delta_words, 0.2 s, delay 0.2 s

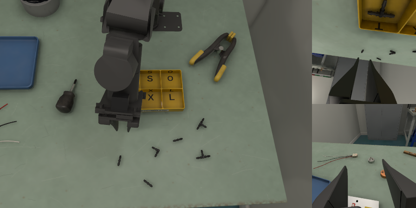R -604 496 264, 40 19 -90, -91 -6 -42, 75. L -32 556 176, -5 75 -66, 100 0 -8, 22. Camera 612, 7 92 38, 100 -7 0

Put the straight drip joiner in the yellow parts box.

L left 5 down 18 near 46 tipaway 1 cw 5
